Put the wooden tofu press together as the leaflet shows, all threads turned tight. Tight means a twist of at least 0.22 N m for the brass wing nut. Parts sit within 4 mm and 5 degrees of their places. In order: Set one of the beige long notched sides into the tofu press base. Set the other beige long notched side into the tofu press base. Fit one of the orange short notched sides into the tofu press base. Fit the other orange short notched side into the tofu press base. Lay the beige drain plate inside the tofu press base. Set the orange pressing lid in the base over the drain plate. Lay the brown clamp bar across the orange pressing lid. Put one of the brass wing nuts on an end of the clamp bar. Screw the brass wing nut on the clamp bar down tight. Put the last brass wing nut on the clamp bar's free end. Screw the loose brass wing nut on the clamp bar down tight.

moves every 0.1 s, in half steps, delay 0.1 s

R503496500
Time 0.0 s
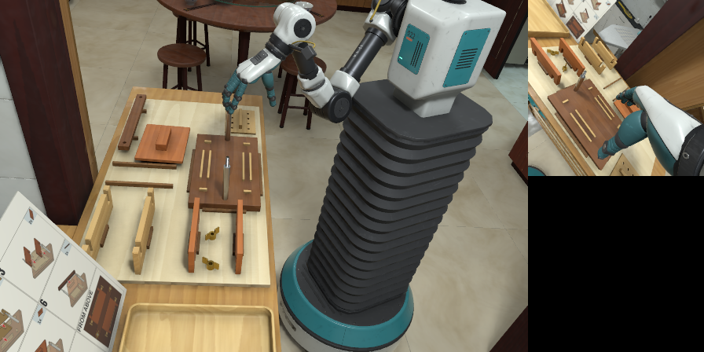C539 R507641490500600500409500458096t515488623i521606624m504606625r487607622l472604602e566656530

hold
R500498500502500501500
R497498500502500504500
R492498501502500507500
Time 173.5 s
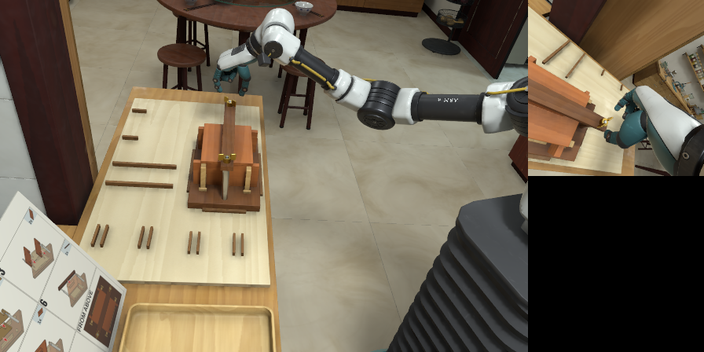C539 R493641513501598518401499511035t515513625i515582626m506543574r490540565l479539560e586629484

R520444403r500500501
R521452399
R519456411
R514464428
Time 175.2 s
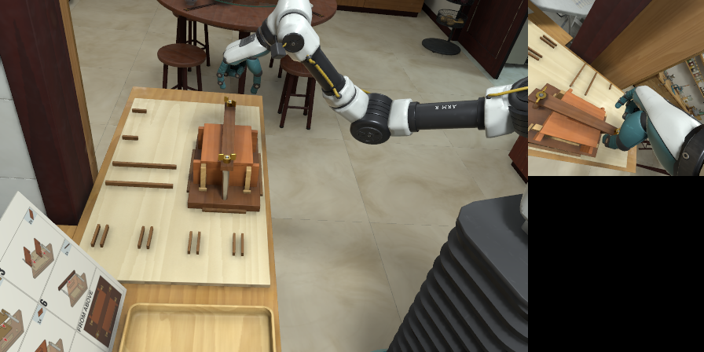C539 R498627487501598517401499511040t515509624i515584626m506543574r490540566l479539560e580632473

done
